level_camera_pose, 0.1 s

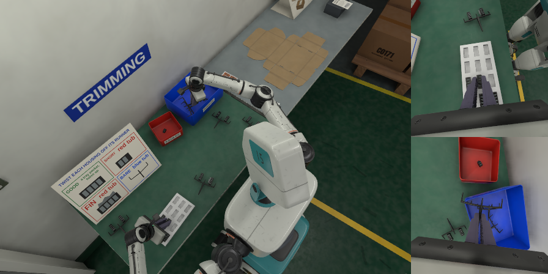R -112 1185 839, -14 98 14, -44 -19 88, 6. L -235 1299 254, 28 88 38, 81 0 -59, 13. Base. Camera 2141, -4 88 47, 100 4 0
R472796460486598514456481588006 L441825313528588538581500441013 B500500500

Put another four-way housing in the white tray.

R471796472484597517457477588000 L441825313528588538581500441000
